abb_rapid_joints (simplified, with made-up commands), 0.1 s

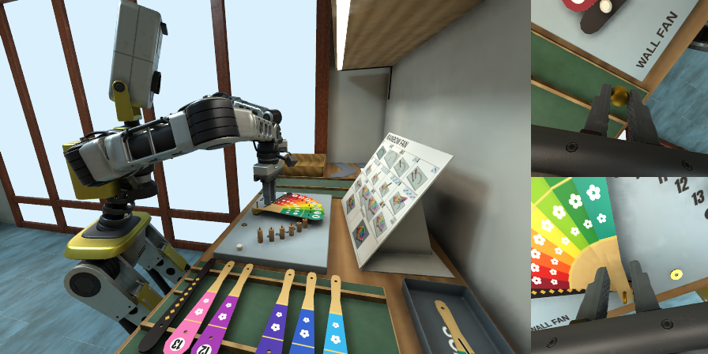R joints 106 21 -106 94 -75 80 -79, 443 -52 905, 0 0 -100, -52 -85 0, 24. L joints 123 36 -126 92 116 -75 131, 481 199 939, 0 0 -100, -100 6 0, 20. Torso joints 331. Base. Camera 389 -778 1186, 6 96 -27, 100 -7 -4
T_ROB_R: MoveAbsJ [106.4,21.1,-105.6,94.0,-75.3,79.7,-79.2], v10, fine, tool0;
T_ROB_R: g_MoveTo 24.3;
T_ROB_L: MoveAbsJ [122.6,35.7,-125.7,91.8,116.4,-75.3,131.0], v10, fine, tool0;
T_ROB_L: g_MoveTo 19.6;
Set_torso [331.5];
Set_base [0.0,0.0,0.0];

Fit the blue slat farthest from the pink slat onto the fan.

T_ROB_R: MoveAbsJ [108.1,26.1,-105.7,94.9,-74.4,81.4,-76.3], v200, fine, tool0;
T_ROB_L: g_MoveTo 0.4;
Set_base [-0.1,0.0,0.0];
